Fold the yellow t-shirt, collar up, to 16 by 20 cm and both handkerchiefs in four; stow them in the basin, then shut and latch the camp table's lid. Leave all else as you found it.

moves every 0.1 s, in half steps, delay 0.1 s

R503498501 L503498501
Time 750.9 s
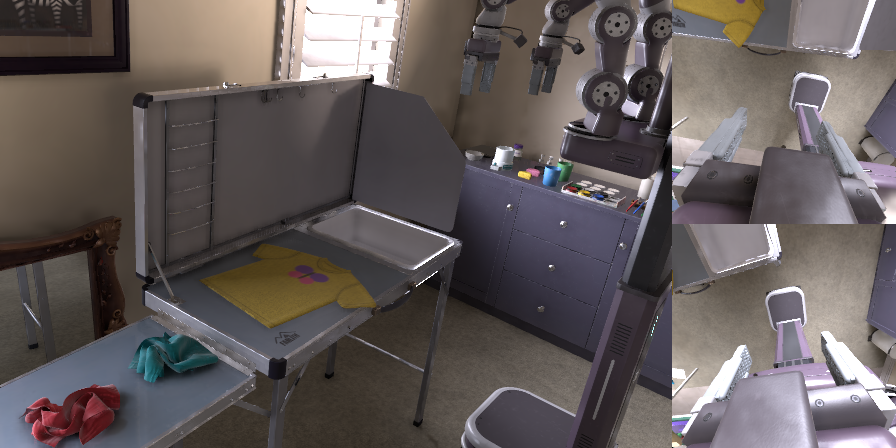C522 R661558700500600500563500578094e719465699 L598556641500600500564500577094e658465628

B500502500
B501506500
B503512501
R498500497 B504518501
B505524502
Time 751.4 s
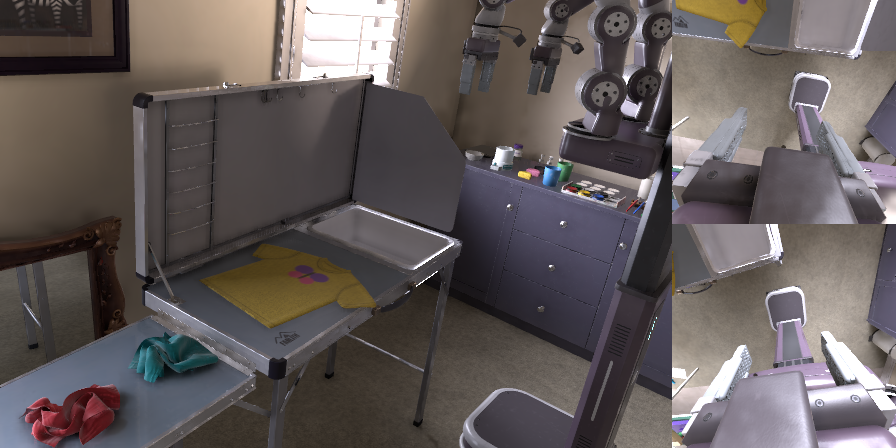C522 R658558697500600500563501578094e715465696 L595556638499600500564501577094e654465625

B506530502
B507536502
B508541503
B509546503
B510551503
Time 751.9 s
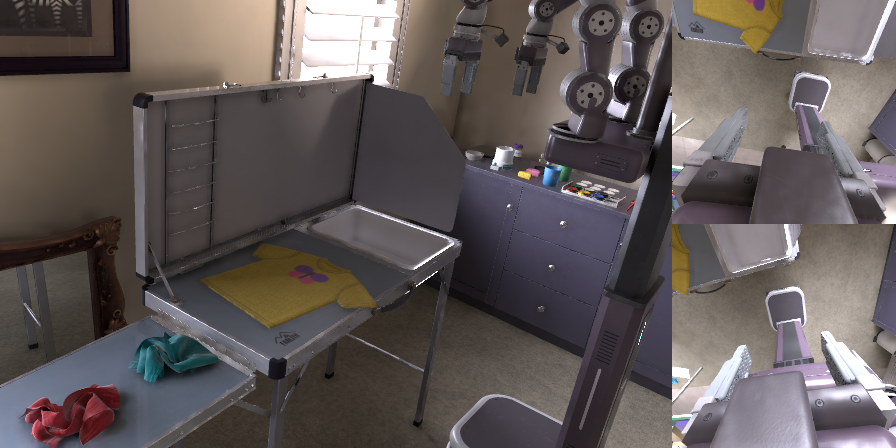C522 R641558683500600500562500579094e699465683 L579556623499600500563501578094e638465611

B511554503
B512558504
B512561504
B512563504
B513564504
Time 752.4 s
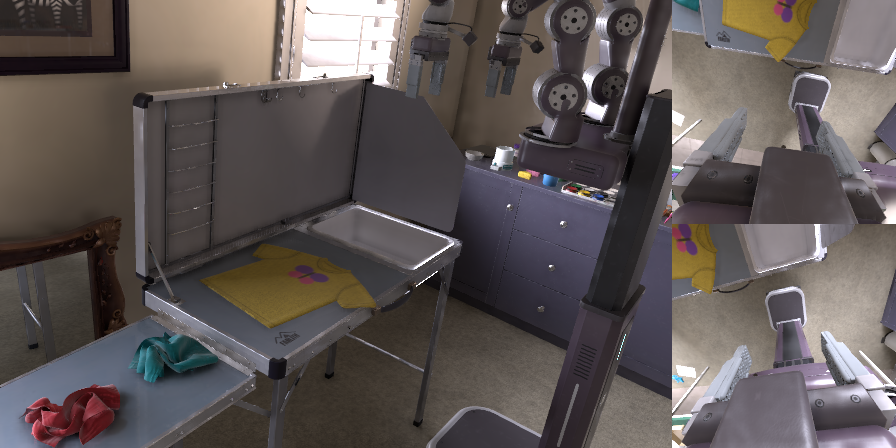C522 R615558661500600500561500579094e673465662 L554556600500600500562500579094e614465590

B513566505
B513567505
B514569504
B514568504
B513567504
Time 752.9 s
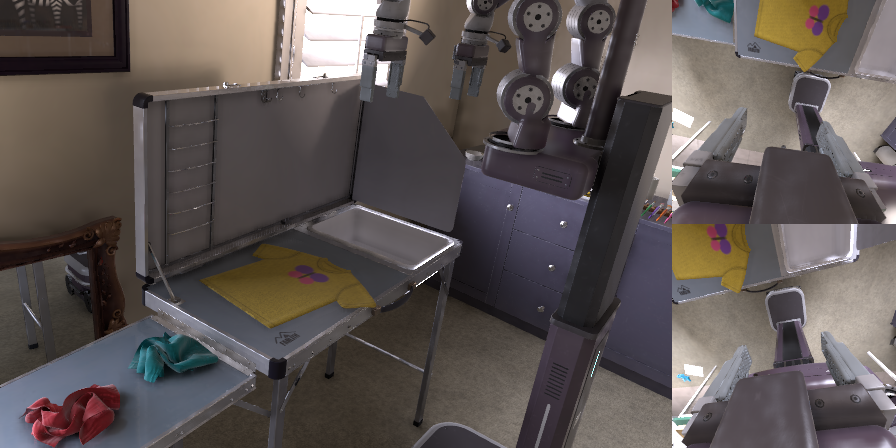C522 R586558635500600500559500580094e645465637 L526556574500600500561500580094e586465564

B513567504
B513564504
B512561504
B511557504
B511554504
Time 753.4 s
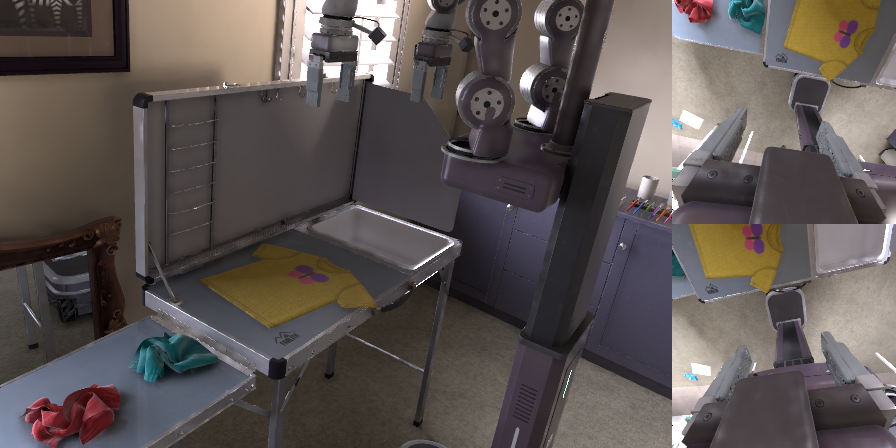C522 R559558611500600500558500581094e618465614 L500556548500600500559500581094e561465540

B510550503
B509546503
B508541503
B508536502
B507531502
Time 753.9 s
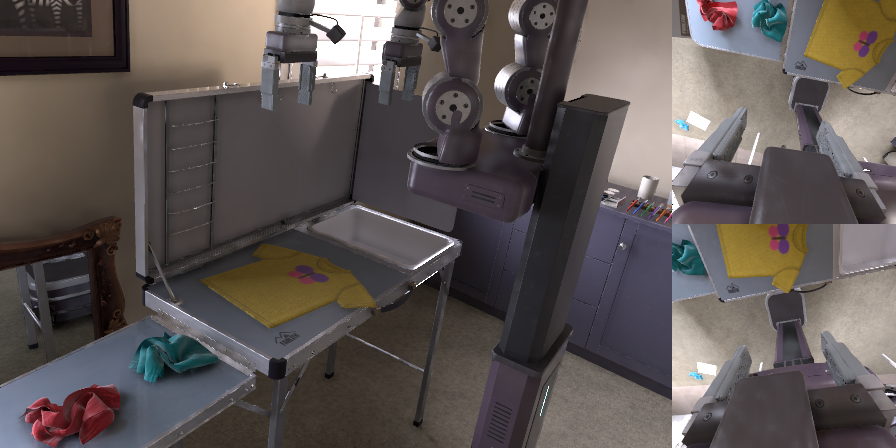C522 R541558593500600500557500582094e599465597 L482556530500600500558500581094e543465523

B505525502
B503520501
B502513501
B502507501
hold
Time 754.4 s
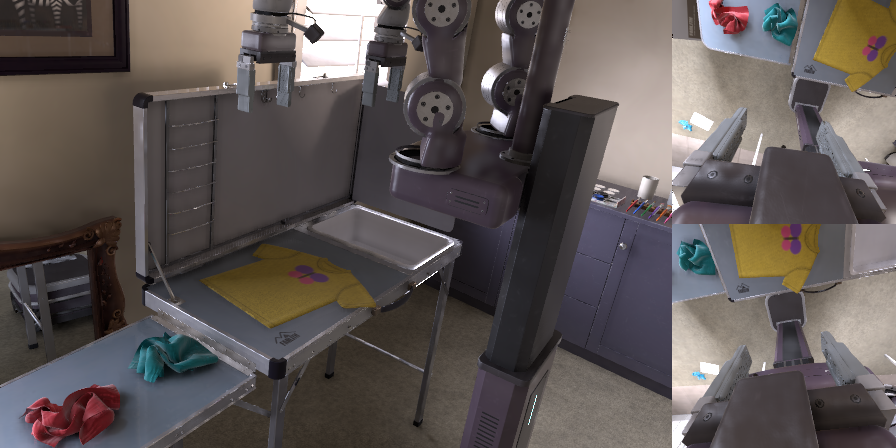C522 R533558586500600500557500582094e592465591 L475556523500600500558500581094e536465516

hold
hold
hold
hold
hold
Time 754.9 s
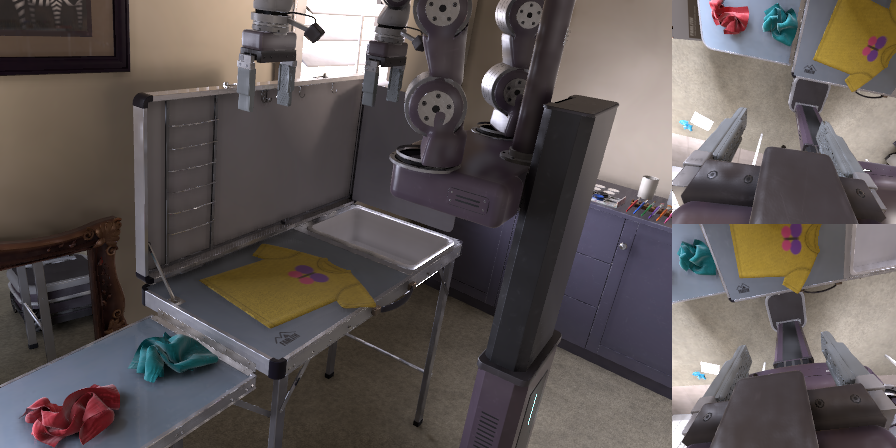C522 R534558587500600500557500582094e592465590 L475556523500600500558500581094e536465516

R503504501 L503504501
R504514502e500516500 L504514502e500516500
R504526502e502530499 L504524502e502530499
R501536502e502540499 L501534502e502540499
R500544500e497542499 L501542502e498542501
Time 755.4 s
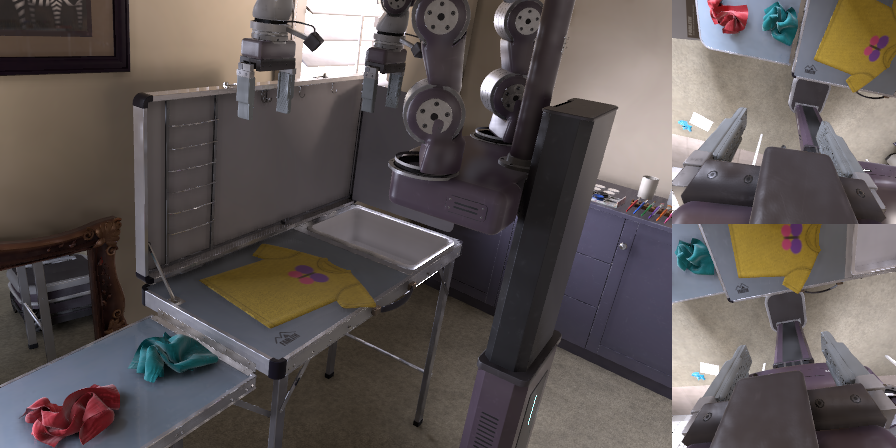C522 R534564587500600500557500582094e592470590 L475561523500600500558500581094e536470516

R502552499e494544499 L502552499e496544501
R503550501e496542501 L502550499e496542501
R503538501e500540500 L503540501e500540500
R503536501e503540501 L504536502e502540499
R503538501e500542500 L504538502e500540500
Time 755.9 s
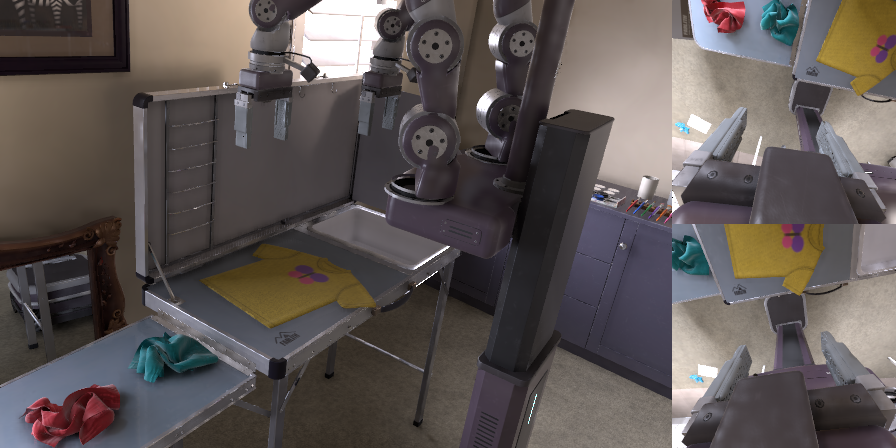C522 R534577587500600500557500582094e591482590 L475574523500600500558500581094e535482516

R503540501e500542500 L503540501e500542500
R503542501e500542500 L502542499e500542500
R503540501e500542500 L502538499e502542499
R501538502e500540500 L501536502e500540500
R503540501e500540500 L501540502e500540500
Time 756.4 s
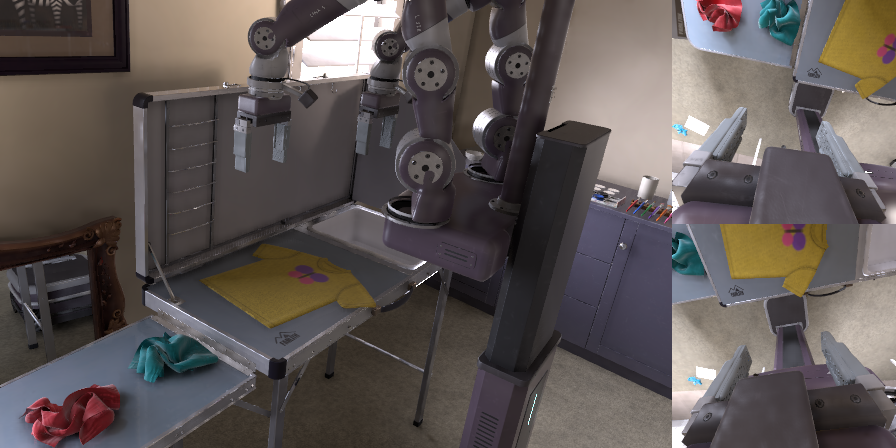C522 R534588587500600500557500582094e591493590 L475586523500600500558500581094e535493516

R503540501e500540500 L503540501e500540500
R503538501e500540500 L503538501e502540499
R501536502e503540501 L503536501e502540499
R503538501e502542499 L503536501e502540499
R503538501e500540500 L503538501e500540500
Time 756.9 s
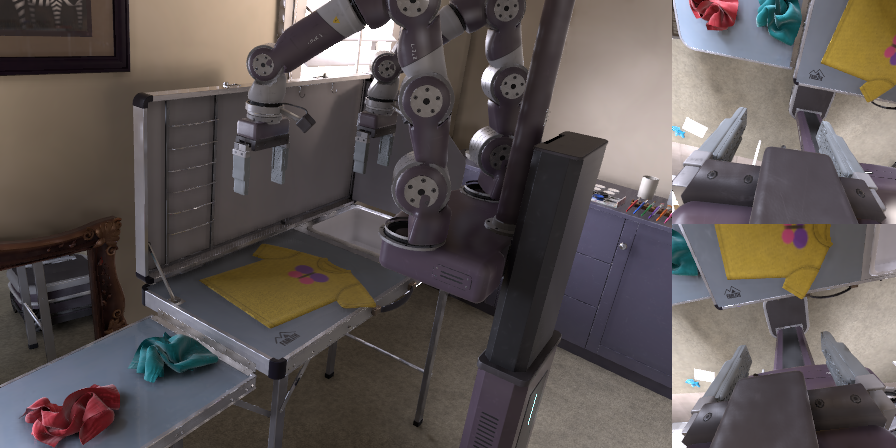C522 R534599587500600500557500582094e591504590 L475597523500600500558500581094e535504516

R503540501e500540500 L503540501e500540500
R501538502e500542500 L501536502e502542499
R501530502e506540501 L501528502e504540499
R503520501e506532501 L503520501e504532499
R502508499
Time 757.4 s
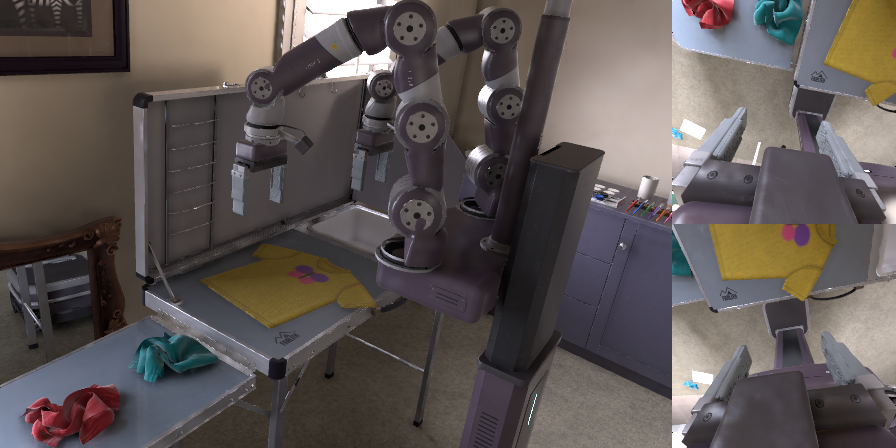C522 R534608587500600500557500582094e592514590 L475606523500600500558500581094e536514516

hold
hold
hold
hold
R499504520500494500500 L499506516500508500500
R496510539500486500494 L495512532500518500494
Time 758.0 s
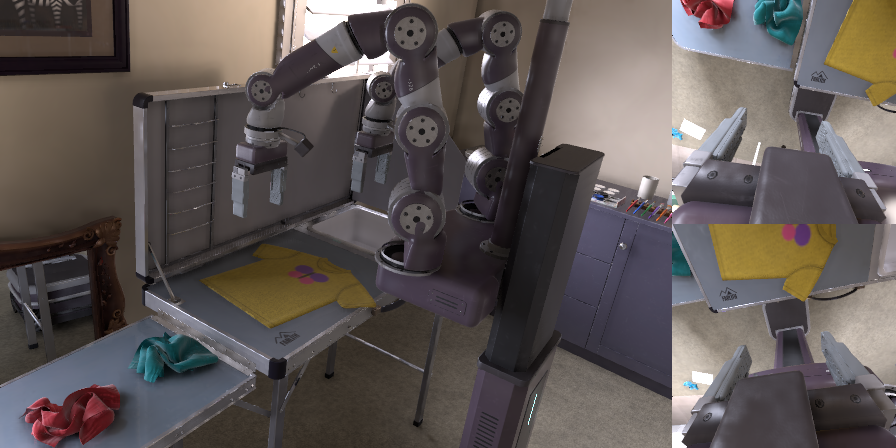C522 R534608587500600500556500583094e591515591 L475606524500600500559500581094e535515516

R491516557500478500500 L491518550500526500500
R487520570500472500496 L488522560500530500492
R485526573500470500500 L485526563500534500500
R484530572501470502497 L484532565501536502496
R486532568503470501500 L484534562503534501500
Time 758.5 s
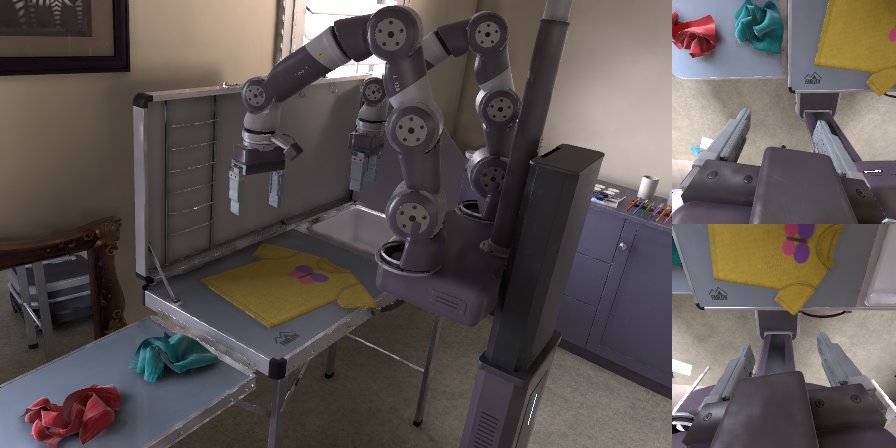C522 R530614604500600499536501593081e584517596 L472612538500600499578501562080e527517522

R484532569503470501496 L485536559503534501497
R485536566501470502500 L482536559501534502500
R484538565501470502496 L482540559501534502496
R483540563503470501500 L484542557502534499500
R481542561503470501496 L482544559503536501496
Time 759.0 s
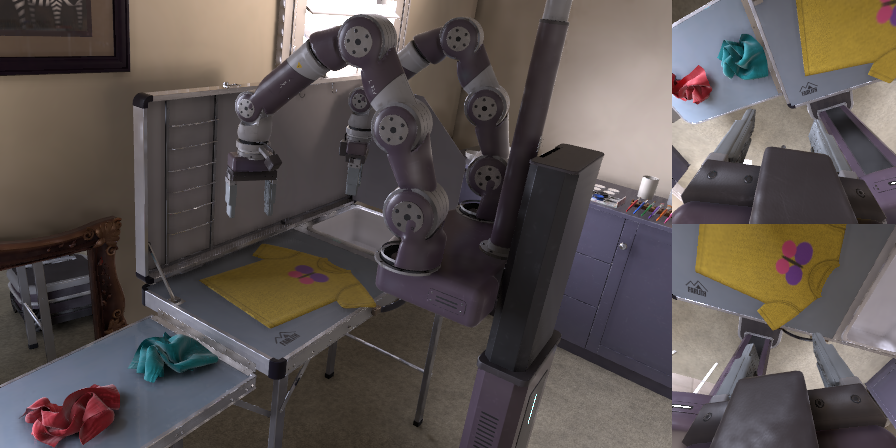C522 R525624622500600499508501600073e572522605 L467623555500600499594500534073e516524531

R481544557503470501500 L481544557501536502500
R481546554501472502497 L480546555501534502496
R481548554501470502500 L479548554501534502500
R480550555502470503496 L479550554503534501497
R479550551502470503500 L477552552503534501500
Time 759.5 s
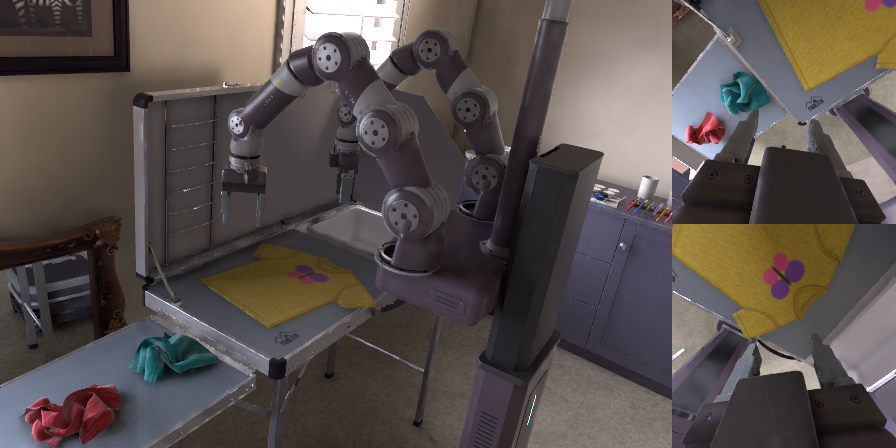C522 R519636637501600499480501598062e561532616 L462636570500600499600500502062e505534543

R478550549503470501496 L476552550501534502496
R477552547503470501500 L475554551501536502500
R477554545501470502496 L475554551503534501496
R476556543501472502500 L475556551503534501500
R475556541501472502496 L474558550501534502496
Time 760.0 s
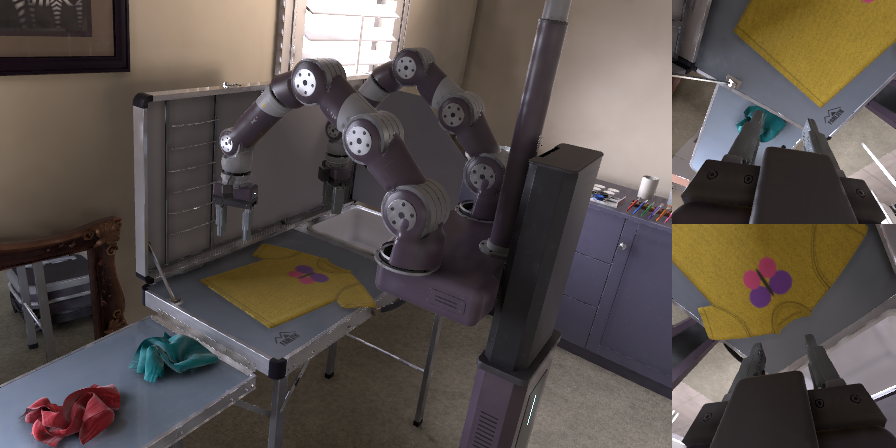C522 R513651651500600499454501589054e552546626 L455651585501600499595499470054e497550553

R474562540501472502500 L472562548501534502500
R474568537501474502496 L471566546502534503496
R474572537501476502500 L470572545503534501500
R475574534503476501500 L471574542503532501500
R478562525504480502500 L476562536502526503500
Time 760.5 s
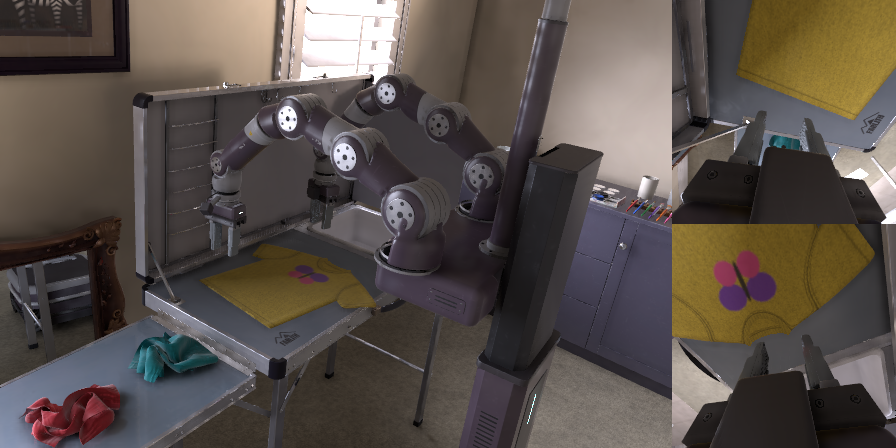C522 R505669662501600499434501575046e545565635 L448669598501600499581499441046e490574562

R485548517502484503500 L482548527502520503500
R492524510 L489524512
R498506501 L498506501501504502497
R501498497 L501498497501502502497
hold
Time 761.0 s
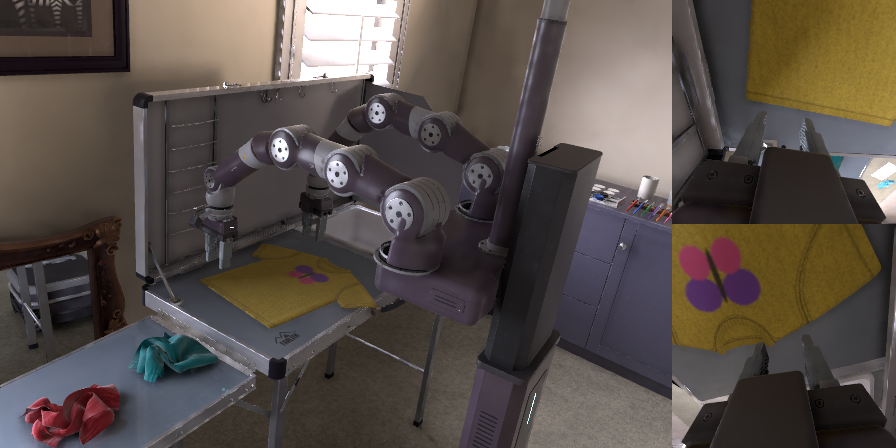C522 R502678665500600500427500568046e543572636 L444678603500600500573500432043e489583564

hold
hold
hold
hold
R503496498 L505496497
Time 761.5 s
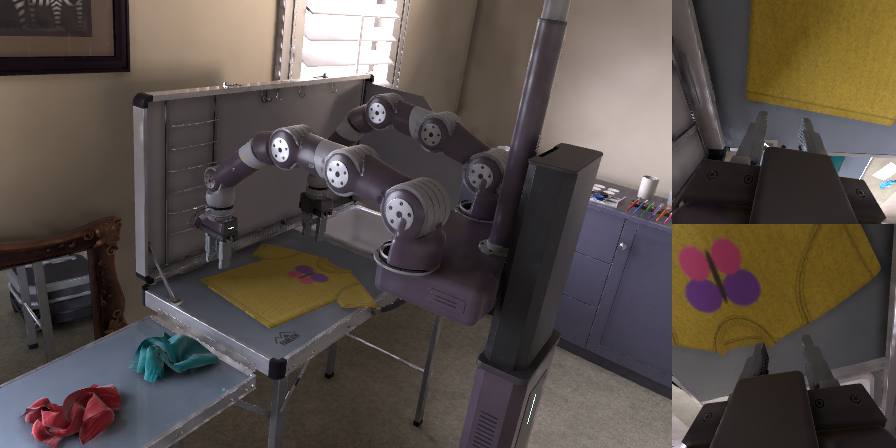C522 R502678665500600500427500568046e543572636 L444678603500600500573500432043e489583564

hold
hold
hold
R501510497 L501510502
R499526496 L502524503
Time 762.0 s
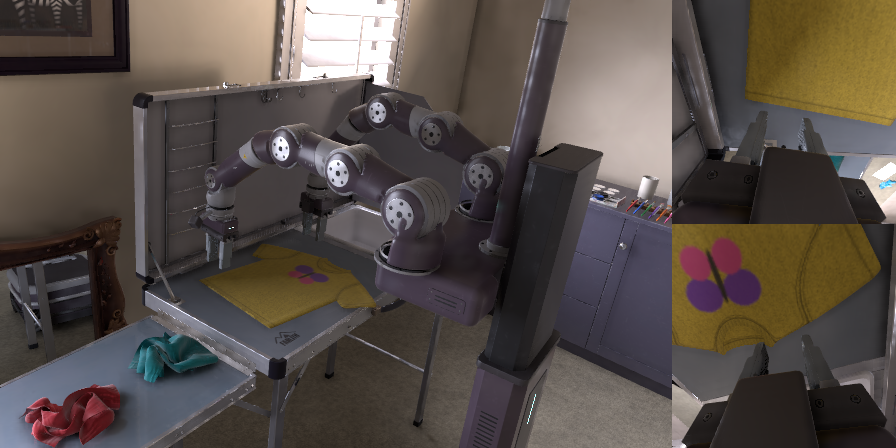C522 R502679665500600500427500568046e543573636 L444679603500600500573500432043e489584564

R499540496 L505540507
R499548496 L504548509
R501544494 L503544508
R502532496 L502532506
R501516497 L504516502
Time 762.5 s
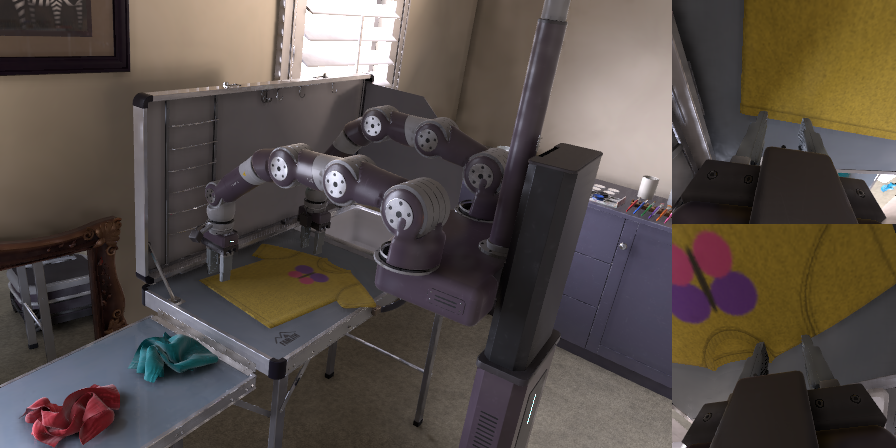C522 R502690664500600500427500568046e541582637 L445690605500600500573500432043e490596565

L504504499
hold
hold
hold
R502500499 L502500499
R503502498 L502502499
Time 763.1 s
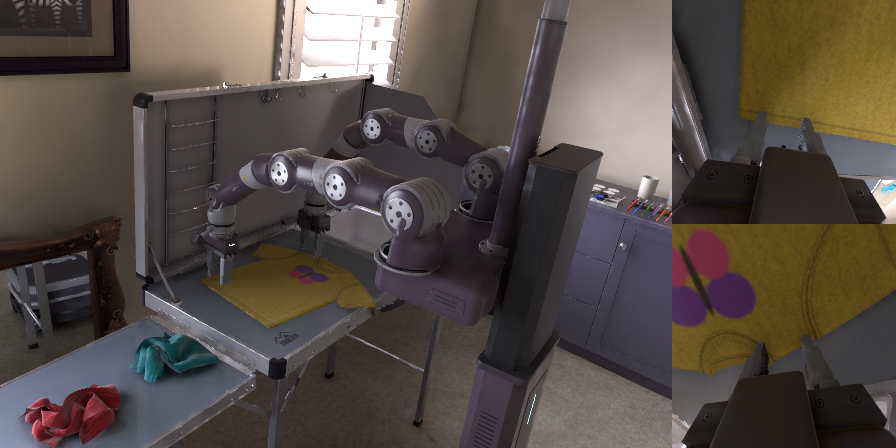C522 R502691664500600500427500568046e541583637 L445691605500600500573500432043e490597566

R503506498 L502504499
R502508499 L503508498
R500508500 L503510498
R502506499 L503508498
R503508498 L502506496
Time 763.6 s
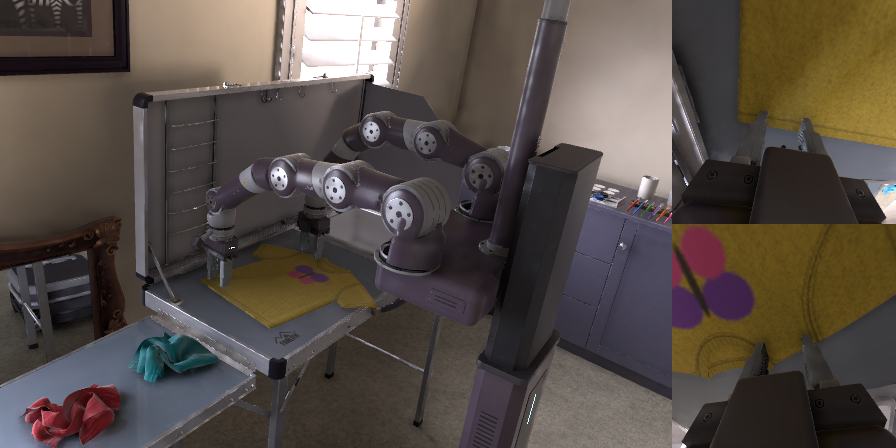C522 R502693664500600500427500568046e541585637 L445693606500600500573500432043e490600565

R502508499 L502508496
R502508499 L503508498
R502508499500498500497 L502506499
R502498499500500500500 L503498498
hold
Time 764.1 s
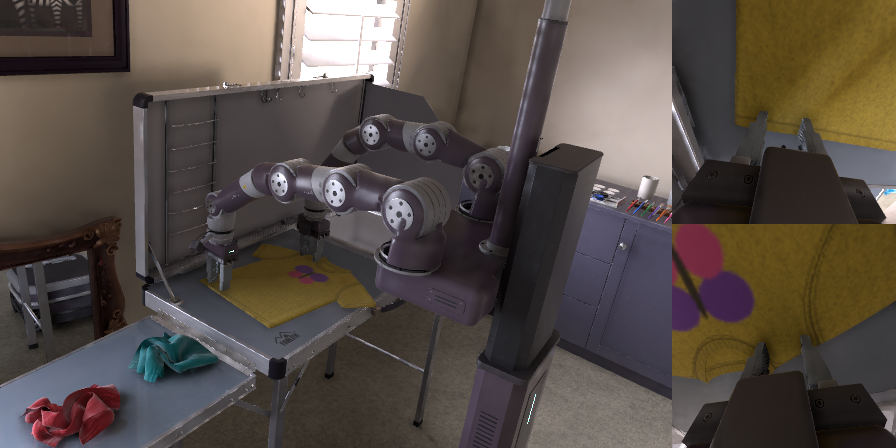C522 R502695664500600500427500568043e541587637 L445695605500600500573500432043e490602565

hold
hold
hold
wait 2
R502500499 L502498499
R502502499 L502502499
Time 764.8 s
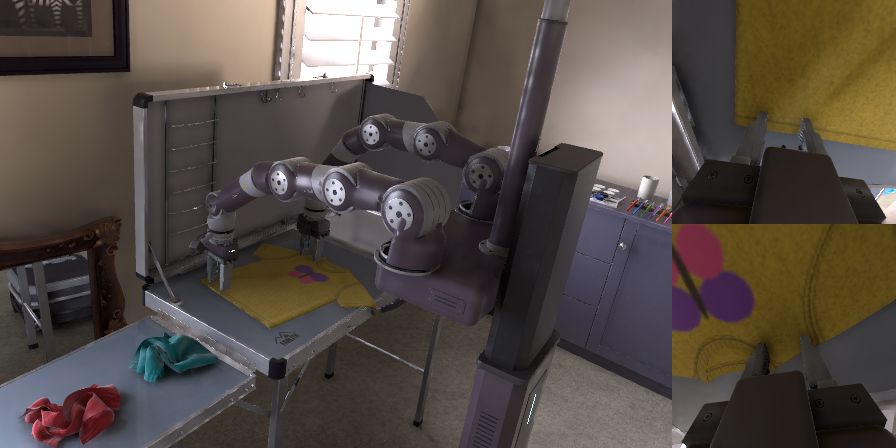C522 R502695664500600500427500568043e541587637 L445695605500600500573500432043e490602565

L503504498
R502502499 L503504498
R502504499 L502504499
L502504499
L502504499
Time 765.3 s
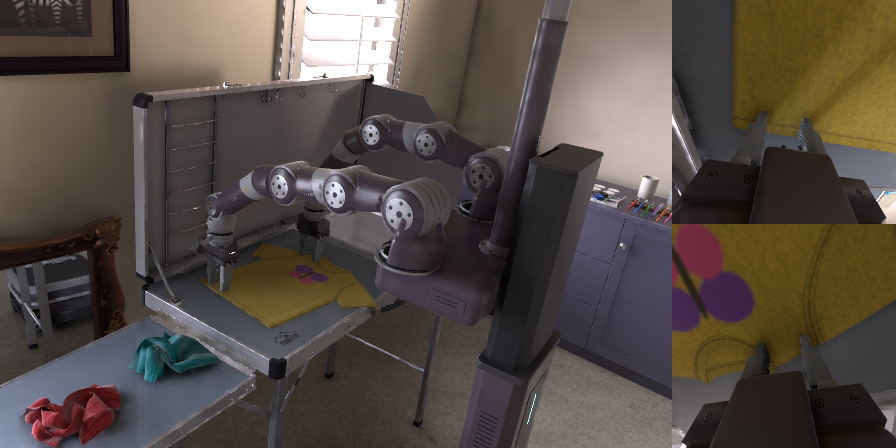C522 R502695664500600500427500568043e541587637 L445697605500600500573500432043e490605565

L502506499
hold
hold
R502504499500500500494 L502504496500500500494
hold
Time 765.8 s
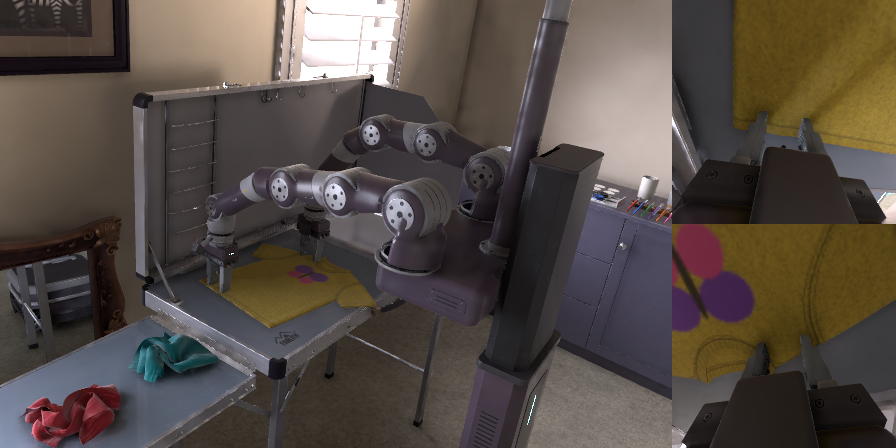C522 R502695664500600500427500568037e541587637 L445697605499600500573501432037e490606565

L503506498
L503504498
R502504499500498500494 L503504498499500498494
hold
hold
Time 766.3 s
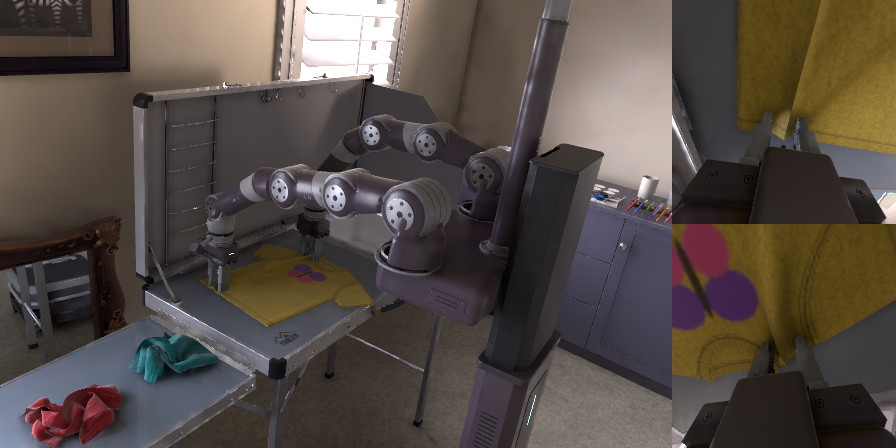C522 R502695664500600500426500568031e541587637 L445697606499600500573500432031e490606565

hold
R503504498500500500495 L505506497500500500495
hold
R503506498500500500494 L504504495499500498494
hold
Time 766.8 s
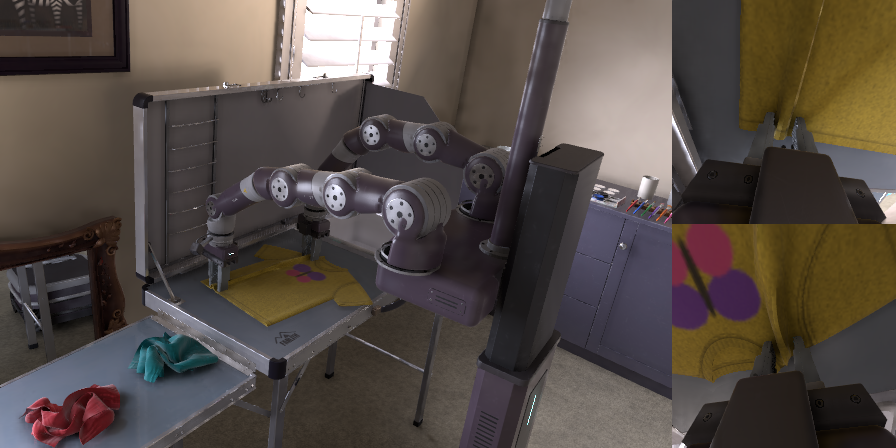C522 R502695664499600500426500568021e541587637 L445697605499600500573500432021e490606565

R502504499500500500494 L503504498500500500494
L503506498
R502504499502502499495 L503506498500500500495
L505504497
R503504498500500500497 L504504495499500498496
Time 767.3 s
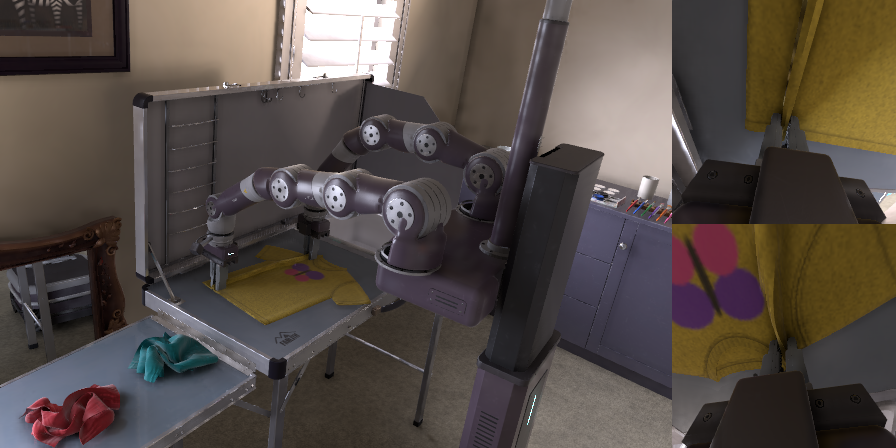C522 R502695664500600500427500568010e541587637 L445697606499600500573501432011e490605565

R503506498
hold
R503504498
L503506498
hold
hold
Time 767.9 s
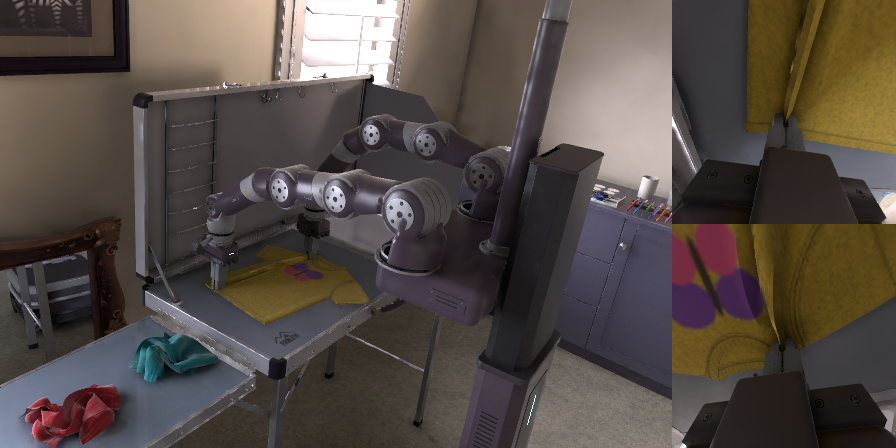C522 R502695664499600500427499568006e541587637 L445697606499600500573500432005e490606565

L502504496
R503506498
hold
hold
hold
R503504498
hold
L505506497
R503506498
hold
L503504498
hold
R503504498
L504506495
hold
R503506498
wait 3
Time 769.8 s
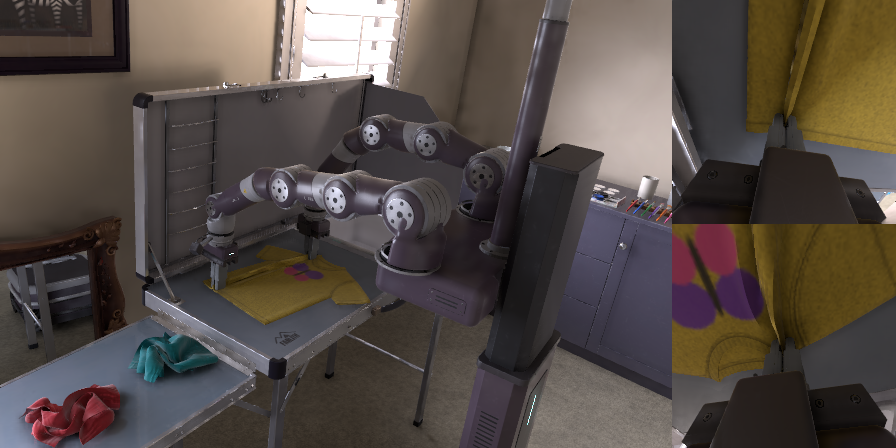C522 R502695664499600500427499568006e541587637 L445697606500600500573500432005e490606565

R503504498
hold
hold
R503506498 L505504497
hold
hold
L502506496
R503504498
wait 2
R502506499
L505504497
hold
